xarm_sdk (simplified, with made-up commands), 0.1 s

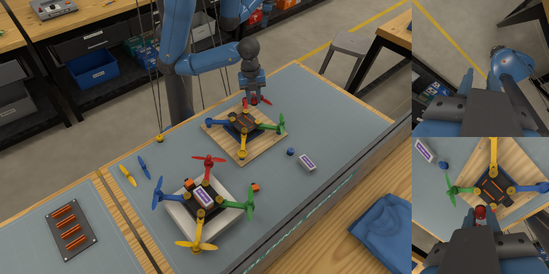R 316 -196 968, 22 1 -98, -91 -35 -20, 26. L 191 480 910, 0 0 -100, 18 -98 0, 33. Base. Camera 437 -993 1720, -23 58 -78, 93 38 0
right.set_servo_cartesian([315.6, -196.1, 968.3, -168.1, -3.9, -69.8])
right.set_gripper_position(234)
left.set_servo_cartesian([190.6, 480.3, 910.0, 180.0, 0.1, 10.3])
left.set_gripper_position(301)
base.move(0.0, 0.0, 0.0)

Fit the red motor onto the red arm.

right.set_servo_cartesian([295.3, -143.6, 966.1, -167.7, -0.3, -69.3])
right.set_gripper_position(0)
left.set_servo_cartesian([190.7, 480.2, 910.1, 180.0, 0.1, 10.3])
